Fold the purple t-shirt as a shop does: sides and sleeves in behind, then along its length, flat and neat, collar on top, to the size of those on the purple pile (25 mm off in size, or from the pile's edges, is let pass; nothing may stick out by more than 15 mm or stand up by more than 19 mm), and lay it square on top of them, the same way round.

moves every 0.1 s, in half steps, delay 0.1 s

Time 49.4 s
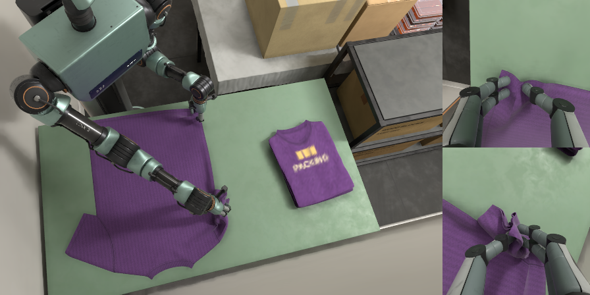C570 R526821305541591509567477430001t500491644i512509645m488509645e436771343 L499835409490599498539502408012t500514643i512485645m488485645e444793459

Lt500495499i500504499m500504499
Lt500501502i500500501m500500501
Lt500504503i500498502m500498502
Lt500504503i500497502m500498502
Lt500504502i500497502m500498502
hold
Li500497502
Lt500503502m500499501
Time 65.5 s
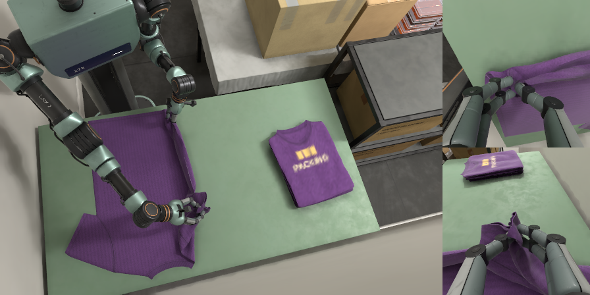C570 R505813298575564515518501402000t500491644i512509645m488509645e409753345 L471829401474595484511486402000t500506645i512487645m488493647e445791476

R502506503e515452476
Re509470486
hold
hold
hold
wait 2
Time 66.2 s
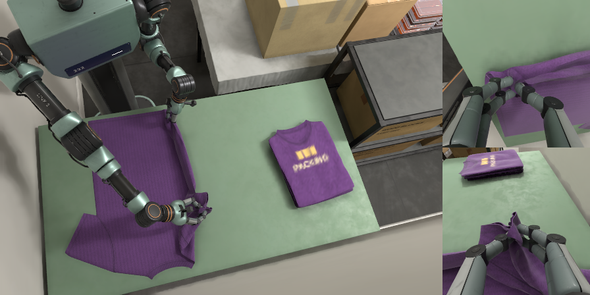C570 R506814298575564515518501402000t500491644i512509645m488509645e410747343 L471829401474595484511486402000t500506645i512487645m488493647e445791477

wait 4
R494488505502498499500
R490476507504498495500
R487470510502498493500
R485468514503498490500
R488466511504498489500
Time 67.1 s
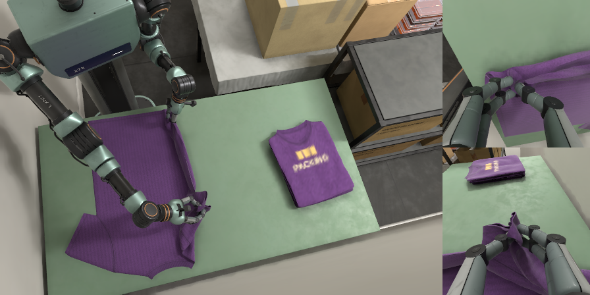C570 R504810299577561517520502402000t500491644i512509645m488509645e407756347 L471829401474595484511486402000t500506645i512487645m488493647e445791476

R488466511506498491500
R490466510503496490500
R488466511503496490500
R490468513504498489500
R491468512504498489500
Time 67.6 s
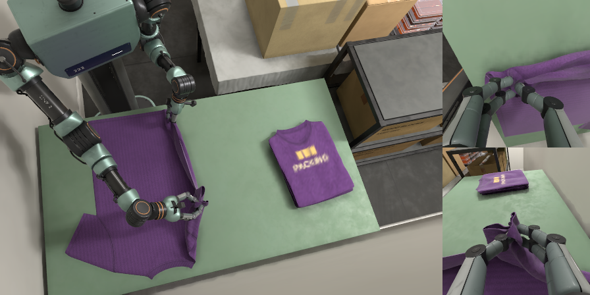C570 R502801302582553521522504403000t500491644i512509645m488509645e403765352 L471829401474595484511486402000t500506645i512487645m488493647e445791476

R493472510503498490500
R493474510503498490500i500498500
R494478512503498490500
R494480509501498492500
R496484508501498492500i500497499
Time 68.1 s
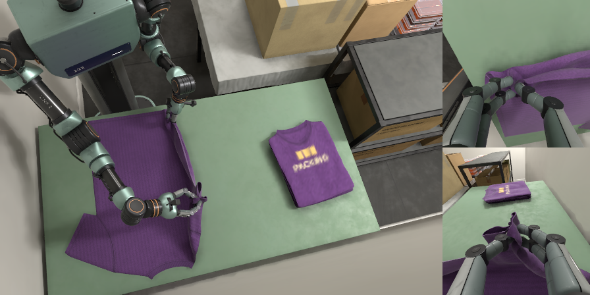C570 R500795305586545524524504403000t500491644i512509646m488509645e401769354 L471829401474595484511486402000t500506645i512487645m488493647e445791476

R498486507501498492500
R498490507501500494500
R498494507501500494500
R505498506499500496500
R512504506499502496500
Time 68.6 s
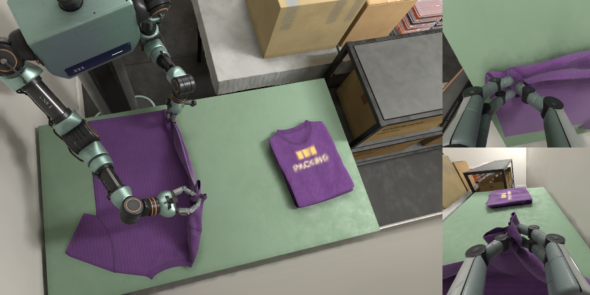C570 R500793306588541524525503403000t500491644i512508646m488509645e400770355 L471829401474595484511486402000t500506645i512487645m488493647e445791476

R522508506498502497500
R528514507496502498500
R526514505496502498500
R521516504498504497500
R517516502499504498500
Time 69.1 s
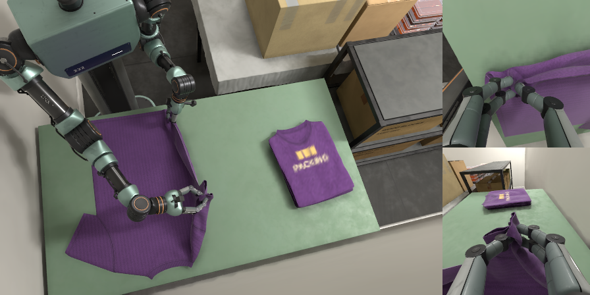C570 R507796307589539522524500403000t500491644i512508646m488509645e403768355 L472829401474595484511486402000t500506645i512487645m488493647e445791476

R515516504
R512516503498504501500
R511516502
R508516501500504500500
R507514500500504500500
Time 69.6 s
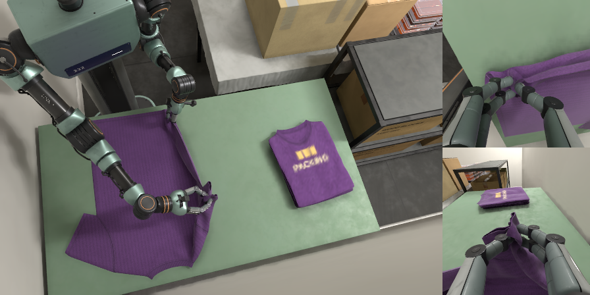C570 R511801307590539519520500402000t500491644i512508646m488509645e406765354 L471829401474595484511486402000t500506645i512487645m488493647e445791476

R506514501500504500500
R504512502500504500500
R501506502
hold
hold
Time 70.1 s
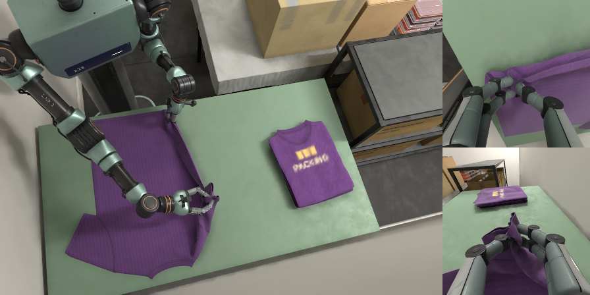C570 R512805307590539516518500402000t500491644i512508646m488509645e406765354 L471829401474595484511486402000t500506645i512487645m488493647e445791476

hold
hold
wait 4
R498508501
R499520498498502501500
R498526494497504502500
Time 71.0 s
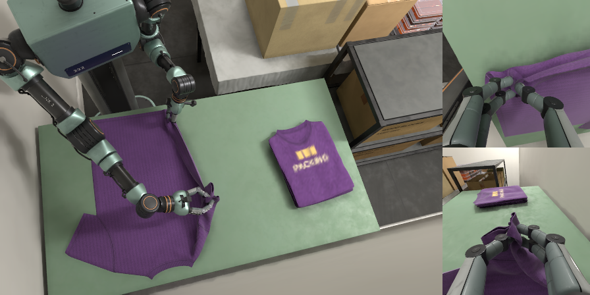C570 R513806307590540516518500402000t500491644i512508646m488509645e407764353 L471829401474595484511486402000t500506645i512487645m488493647e445791476

R496526495497504502500
R496526495495504504500
R496524495495504504500
R498522494498504504500
R495518494500504503500
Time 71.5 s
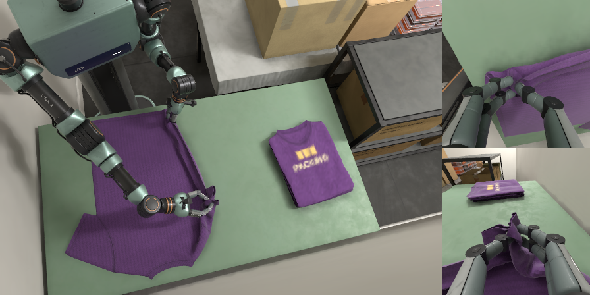C570 R512814305590542512514497401000t500491644i512508646m488509645e408760351 L471829401474595484511486402000t500506645i512487645m488493647e445791476

R494512492
R492506493498502501500e502486489
R490492493e494512502
R484486495503500500500e487530512
R480474493504500499500
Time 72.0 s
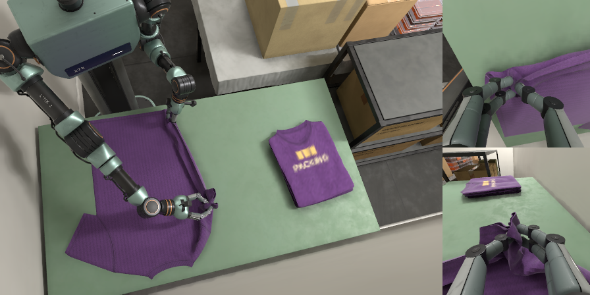C570 R511815302589544510512497401000t500491644i512508646m488509645e407760350 L472829401474595484511486402000t500506645i512487645m488493647e445791476

R475470494507500500500
R471466495507500500500
R467464493507500500500
R467470493
R467474493504500499500
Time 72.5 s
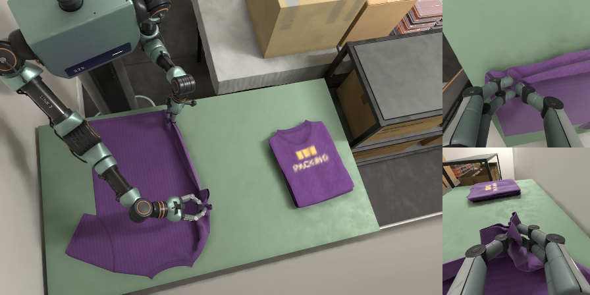C570 R504808300589543512512503401000t500491644i512508646m488509645e401769353 L471829401474595484511486402000t500506645i512487645m488493647e445791476

R470484493
R471490492502500499500
R472498493
R472504493500502497500
R475508494
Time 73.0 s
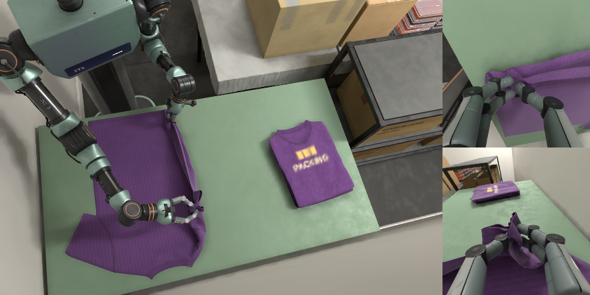C570 R497806298590543513512505401000t500491644i512508646m488509645e397772354 L471829401474595484511486402000t500506645i512487645m488493647e445791476

R475510494500504500500
R475512494
R476514495500504500500
R476518495499504498500
R478518494497504500500
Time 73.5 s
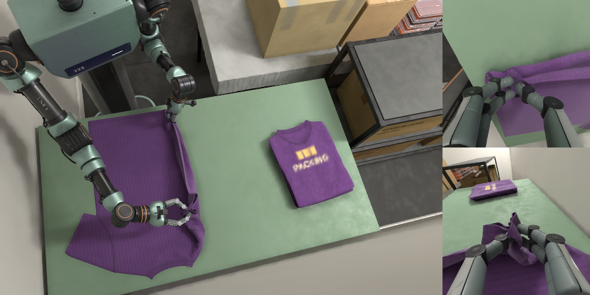C570 R491809296590542510509505400000t500491644i512508646m488509645e392776355 L471829401474595484511486402000t500506645i512487645m488493647e445791476

R479518496497504500500
R483518498500504500500
R483518498500504500500
R485516496498504501500
R492510499
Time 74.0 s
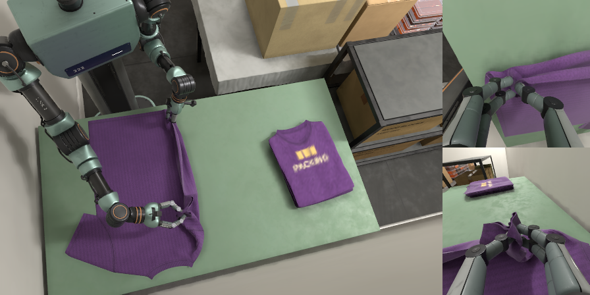C570 R486815294590542506505504400000t500491644i512508646m488509645e389778356 L471829401474595484511486402000t500506645i512487645m488493647e445791476

R496502501
hold
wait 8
R490502497
R479506496500502500500
R471510495500504500500
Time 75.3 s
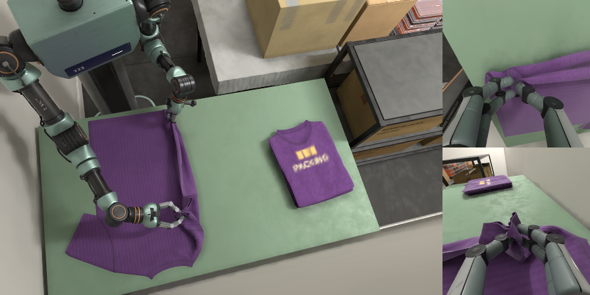C570 R484816293590543505504503400000t500491644i512508646m488509645e388779356 L471829401474595484511486402000t500506645i512487645m488493647e445791476

R467512493498504501500
R463512491498504501500
R462512489497504500500
R463514491498504501500
R466512491498504501500
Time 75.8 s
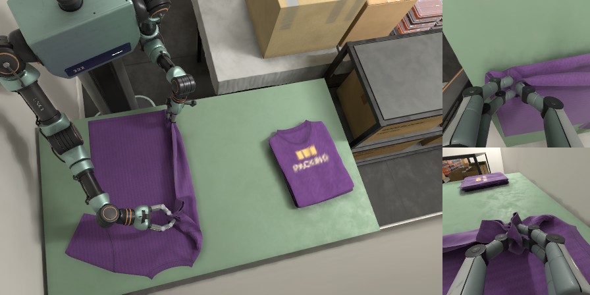C570 R476820291590543502501502400000t500491644i512508646m488509645e383781357 L471829401474595484511486402000t500506645i512487645m488493647e445791476

R471510492500504500500
R475508494
R485504496
hold
hold
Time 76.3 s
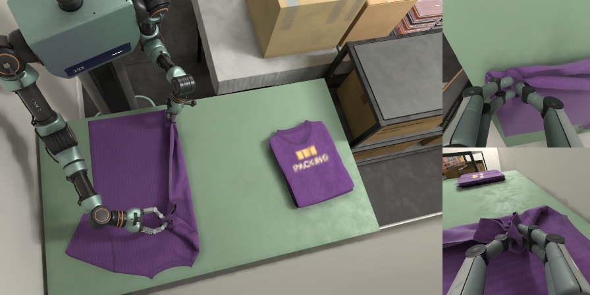C570 R469823289590544499498502400000t500491644i512508646m488509645e378783357 L471829401474595484511486402000t500506645i512487645m488493647e445791476

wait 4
R501498502
hold
hold
hold
R493504500499502498500 L494502502500500503500
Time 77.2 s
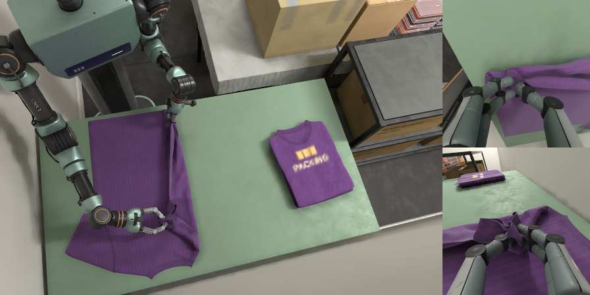C570 R470823289590544499498502400000t500491644i512508646m488509645e378783357 L471829401474595484511486402000t500506645i512487645m488493647e445791476

R490510500499502496500 L491504502498500507500
R487512500500500493500 L490506503498500507500
R489512498500500493500 L490506503498500507500
R488512497500500493500 L488506501498500507500
R489512498i500498499 L488504501499500506500
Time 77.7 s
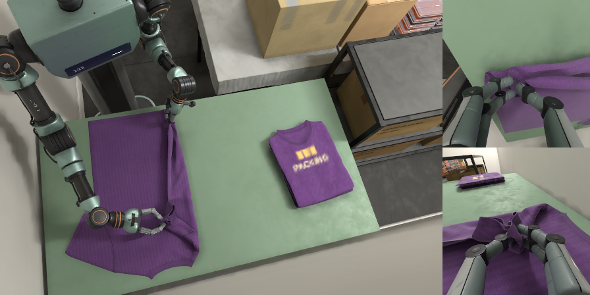C570 R467826288592539499498502400000t500491644i512508646m488509645e377783357 L469831401469594482512485402000t500506645i512487645m488493647e447791478

R492506499499500496500t500495501i500505501m500505501 L491502502t500503500i500495501m500498499
R493500500t500481502i500519502m500519502 L495500504500500503500t500519501i500485502m500483500
R496498501500500500500t500471502i500528501m500526502 L496500505t500525501i500479502m500479500
R494498502t500475500i500525500m500524500 Lt500527500i500482501m500477500
L497498502m500483499
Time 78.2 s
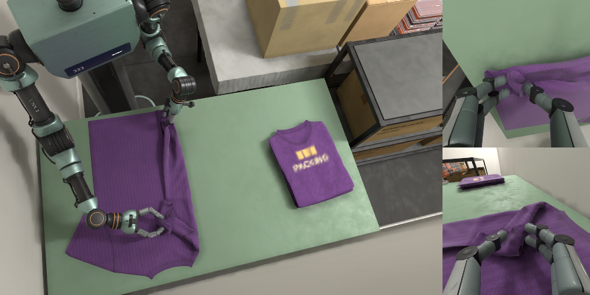C570 R465827288593537499498502400046t500467646i512531647m488531647e375783356 L468831402467593482512486402038t500528646i512470647m488475647e447790479

R493498500 L496496501498500501500
Rm500503500 L495498504
R494498499t500499500 L497498502501500502500
R496498501 L497498502i500499500
R493498500 L497498502
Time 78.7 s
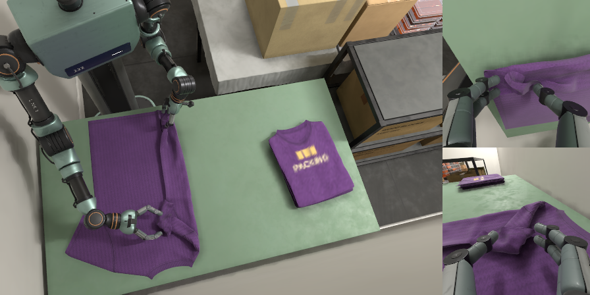C570 R464827287593537499498502400059t500461645i512538647m488538646e375783356 L467831402466592482512486402054t500537645i512465647m488465646e447790479

L495498504498502501500
R494498502 L495498504
R494498502
L497498502501500502500
R496498501 L495498504
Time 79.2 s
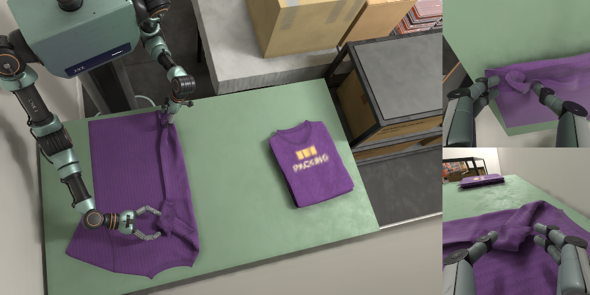C570 R463827287593538499498502400059t500461645i512538647m488538647e374783356 L466831402465592482512486402054t500537645i512465647m488465646e447790480

R494498499
R493498500 L498498504498500501500
L495498504
R496498501 L495500504501500502500
R496496501
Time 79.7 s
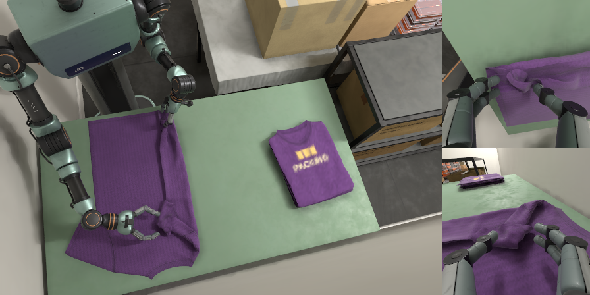C570 R462827287593538499498502400059t500461645i512538647m488538647e373783356 L465831403464591482512486402055t500537645i512465647m488465646e447790481

L500498503
R498498501
hold
hold
R501494504498498504500t500501500i500499500m500499500 L498492501497500500500
